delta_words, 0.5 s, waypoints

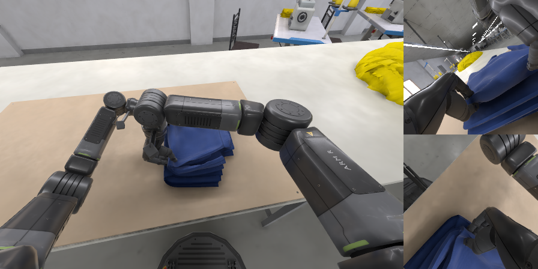R -109 453 263, 49 87 7, -86 49 -12, 4, tips 14 30 125, 21 48 125, 2 48 126, -12 46 121, -27 49 110. L -116 451 449, 53 84 8, -83 54 -13, 3, tips 18 -30 123, 21 -49 125, 5 -47 125, -12 -46 121, -28 -49 109. Base. Head 0 45. Camera 524, 0 76 65, 100 0 0

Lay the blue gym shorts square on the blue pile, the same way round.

R left 3 down 2 near 1 tipaway 1 close 4t505538484i497482491m503490495r501497498l500500500 L left 5 down 6 near 1 tipaway 0 close 3t501470488i497519491m500509495r501503499l500500500 B500500500
